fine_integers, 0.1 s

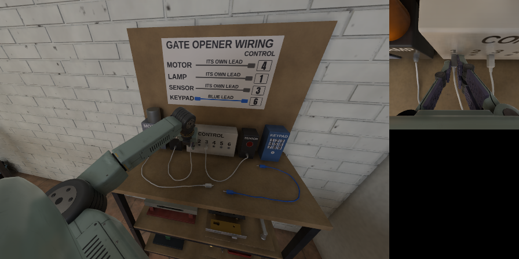R 676 398 80, 47 23 -85, 44 -90 0, 12. Base. Head 36 29. Camera 230 53 491, 71 51 -49, 58 -81 0
67591,39752,7980,-28384,-6491,-7973,1203,0,0,0,6241,5148

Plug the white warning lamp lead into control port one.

67536,39698,8096,-28384,-6491,-7972,2821,-2,-1,0,6213,5149
